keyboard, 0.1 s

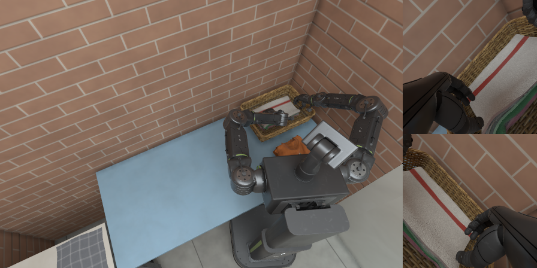R 525 1192 918, -8 99 11, -53 -13 83, 28, tips 13 19 105, 17 60 106, 3 59 105, -10 60 102, -23 62 92. L 333 1191 830, -4 99 14, 24 14 -96, 29, tips 13 -19 104, 18 -60 105, 3 -60 105, -10 -60 102, -23 -61 91. Base. Camera 1328, -6 85 52, 100 7 0

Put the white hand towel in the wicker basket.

R> r3 x1 L> a1 r2 x1
